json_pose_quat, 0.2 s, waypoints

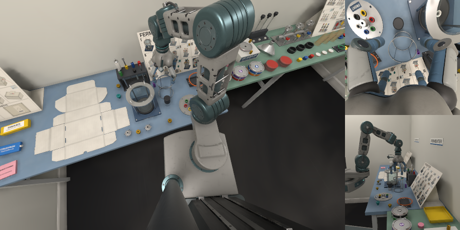R 497 173 195, 0 0 -100, 78 62 0, 119, tips 0 -69 157, 69 0 158, 0 69 158, -69 0 158. Base. Camera -1 159 757, 40 -2 -92, -6 -100 0
{"arm": {"position": [0.497, 0.173, 0.195], "rotation": [0.001, -0.433, -0.901, 0.001], "gripper": 0.119, "thumb": [0.000, -0.069, 0.157], "index": [0.069, 0.000, 0.158], "middle": [0.000, 0.069, 0.158], "ring": [-0.069, 0.000, 0.158]}, "base": [0.000, 0.000, 0.000]}

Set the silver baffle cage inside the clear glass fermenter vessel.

{"arm": {"position": [0.497, 0.172, 0.168], "gripper": 0.120, "thumb": [0.000, -0.070, 0.158]}}
